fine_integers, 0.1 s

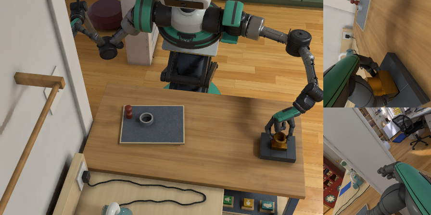R 444 -388 266, 60 76 -25, 79 -61 3, 96, tips 15 -12 123, 21 106 124, 4 106 125, -13 107 122, -28 104 102. L 607 469 68, 54 6 -84, -5 100 4, 52, tips 17 -14 124, 24 -83 126, 7 -80 125, -10 -43 56, -22 -42 51. Base. Camera 1692 277 1434, -63 -17 -76, -23 97 -3
44434,-38792,26609,-19142,-9644,-15046,9600,1494,-1203,12306,2112,10564,12424,394,10632,12533,-1255,10668,12163,-2814,10436,10223,60698,46919,6816,-497,25629,731,5229,1655,-1404,12426,2416,-8279,12564,651,-7985,12516,-1049,-4259,5605,-2191,-4152,5073,0,0,0

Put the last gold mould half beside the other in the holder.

44445,-38841,26593,-19137,-9642,-15051,9600,1492,-1200,12307,2112,10562,12425,393,10631,12533,-1256,10666,12164,-2815,10434,10224,60732,47146,6563,-731,25585,-49,3736,1742,-4522,11720,2179,-6260,12264,610,-6813,12244,-1071,-4281,5579,-2150,-4152,5068,11,-6,-1
